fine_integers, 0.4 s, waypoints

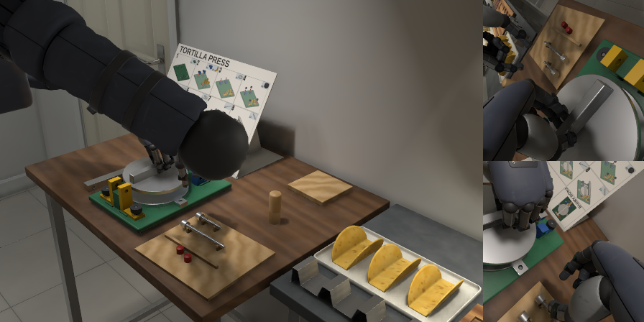R 420 -140 130, 0 0 -100, 91 42 0, 18, tips 15 24 124, 15 70 125, 6 43 74, -10 41 66, -21 39 60. L 436 15 92, 22 8 -97, 12 99 10, 10, tips 16 -34 124, 20 -60 125, 4 -58 125, -12 -55 121, -28 -56 109. Base. Camera -185 -988 699, 59 66 -46, 75 -66 0
41990,-14036,12953,-16874,-26498,-27,1796,1470,2364,12413,1528,7010,12537,619,4310,7422,-1000,4056,6572,-2132,3875,5953,43621,1496,9187,1951,29140,1331,1019,1575,-3384,12397,2035,-6011,12544,439,-5795,12518,-1250,-5454,12146,-2805,-5642,10905,0,0,0

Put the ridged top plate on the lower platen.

41957,-14035,12962,-16973,-26412,-99,1751,1480,2491,12425,1516,6972,12531,612,4336,7417,-1003,4061,6562,-2074,3868,5796,43491,1409,8952,1943,29129,1333,0,1321,-6185,11193,2005,-4227,11845,484,-5189,12202,-1175,-4878,11916,-2798,-5639,10906,-7,0,0
